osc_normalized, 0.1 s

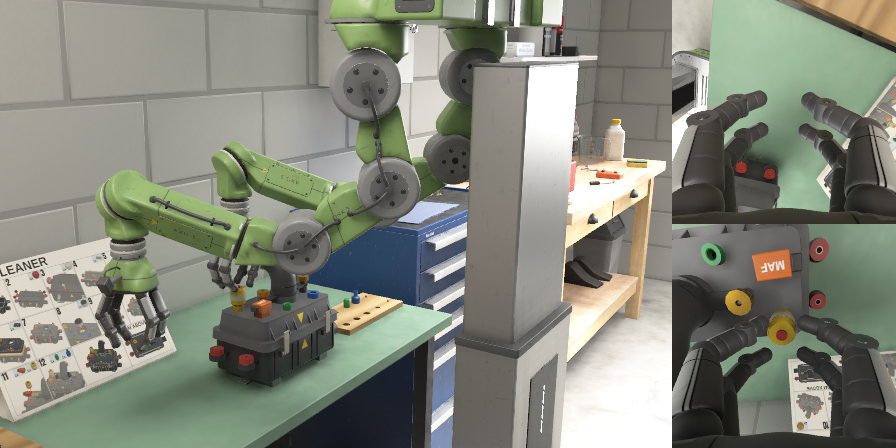R 469 91 991, 2 -1 -100, 8 100 0, 26, tips 19 -21 146, 18 21 146, -18 21 147, -18 -21 146. L 422 410 977, 0 -1 -100, 95 31 0, 32, tips 18 24 146, 18 -24 147, -18 -24 147, -18 24 147. Base. Camera -581 1256 1480, 55 -80 -23, -83 -56 1

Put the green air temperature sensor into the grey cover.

[0.125, -0.052, 0.020, -0.008, 0.012, -0.028, 0.58, 0.000, 0.000, 0.000, 0.000, 0.000, 0.000, 0.000, 0.000, 0.000, 0.000, 0.000, 0.000, -0.003, 0.000, 0.001, 0.000, 0.000, 0.000, 0.49, 0.000, 0.000, 0.000, 0.000, 0.000, 0.000, 0.000, 0.000, 0.000, 0.000, 0.000, 0.000, 0.000, 0.000, 0.000]
